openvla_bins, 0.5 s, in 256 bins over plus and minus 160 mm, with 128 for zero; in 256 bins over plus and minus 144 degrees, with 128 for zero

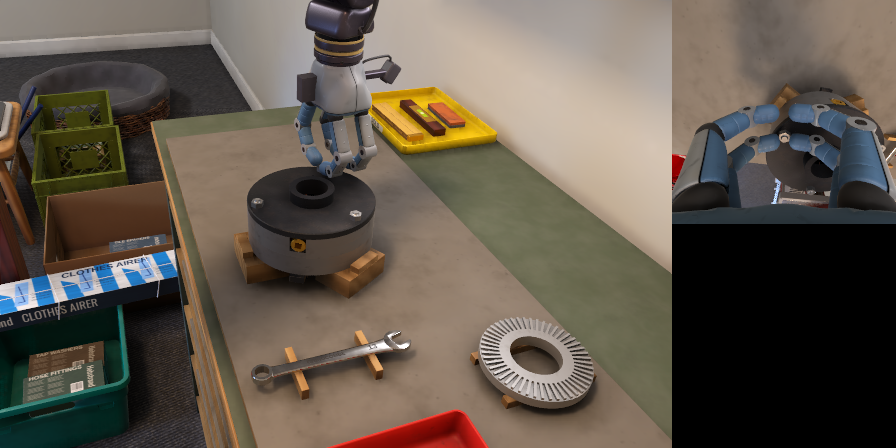R -5 -77 791, -5 82 56, 51 51 -69, 9, tips 18 -12 131, 18 13 131, -18 13 131, -18 -13 131. Base. Camera 483, 4 -83 -56

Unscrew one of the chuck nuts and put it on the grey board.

129 129 127 127 133 131 0 128 131 128 128 124 128 128 128 128 128 128 128 128 128 128
